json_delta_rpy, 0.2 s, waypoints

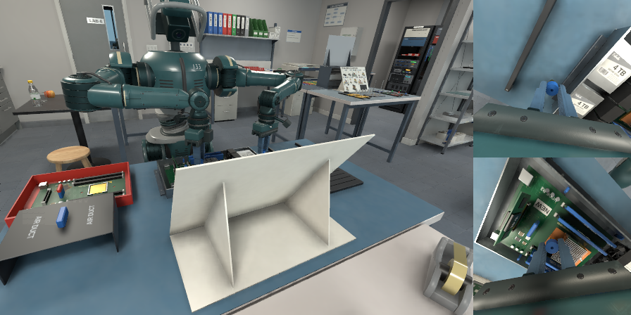R 396 -18 60, 0 0 -100, -76 65 0, 24. L 355 266 40, -1 0 -100, 34 -94 0, 23. Base. Camera 1068 -214 419, -80 40 -44, 43 90 5

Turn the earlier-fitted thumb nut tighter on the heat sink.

{"right": {"rotation": {"roll": 0.0, "pitch": 0.0, "yaw": -26.5}, "grip": 0.16}, "left": {"position": {"x": 0.0, "y": 0.0, "z": 16.0}, "rotation": {"roll": 0.0, "pitch": 0.0, "yaw": 1.0}, "grip": 0.16}, "base": {"forward": -0.1, "left": 0.2, "turn_left": 0.0}}
